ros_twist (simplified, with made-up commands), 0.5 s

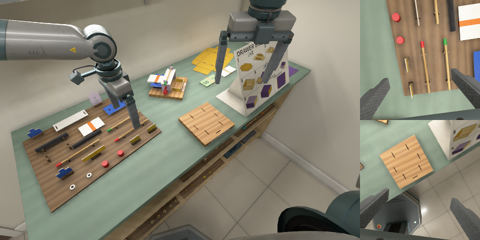R 478 -293 296, 3 -3 -100, -25 -97 2, 128. L 572 75 136, 0 0 -100, 86 51 0, 128. Base. Camera 131 -20 576, 63 -16 -76, -24 -97 0

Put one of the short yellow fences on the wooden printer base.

right_twist: {linear: {x: 0.110, y: -0.054, z: -0.209}, angular: {x: -0.09, y: -0.12, z: -0.80}}
right_gripper: {position: 0.100}
left_twist: {linear: {x: 0.000, y: -0.001, z: 0.000}, angular: {x: 0.00, y: 0.00, z: 0.00}}
left_gripper: {position: 0.128}
cmd_vel: {linear: {x: 0.000, y: 0.000}, angular: {z: 0.000}}
